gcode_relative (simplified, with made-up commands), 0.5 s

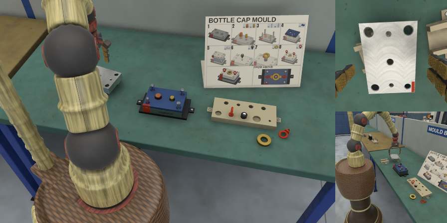R 424 447 943, 0 -1 -100, -98 -20 0, 132. Base. Camera -203 -402 1807, 53 40 -75, 59 -81 -2

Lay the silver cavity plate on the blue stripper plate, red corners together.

G91 G1 X0.9 Y0.9 Z-10.9
